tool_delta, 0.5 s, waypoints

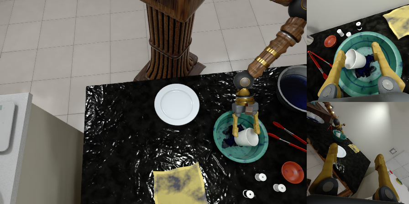R -232 539 729, 55 6 -83, -76 -37 -53, 100. L 335 803 186, 12 57 -81, -99 3 -12, 72. Camera 958, -5 93 37, 100 5 0

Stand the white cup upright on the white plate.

R500500500 L499505496498501499500
